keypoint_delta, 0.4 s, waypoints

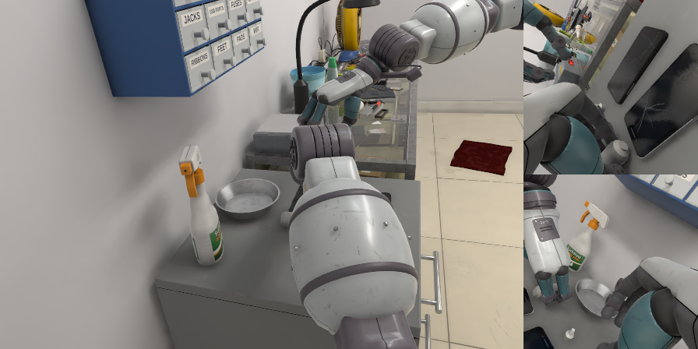R 105 367 824, -30 95 -8, -91 -31 -26, 32, tips 22 32 153, 34 84 155, 9 84 155. L 27 463 667, -41 90 15, -33 0 -94, 24, tips 22 -36 153, 30 -81 155, 6 -80 154. Camera 468, -5 47 88, 99 11 0

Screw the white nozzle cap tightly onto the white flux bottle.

R500500500494498498506502502t500503500i500498500m500499500 L507476495515505517502502489t502483495i500512496m500506497
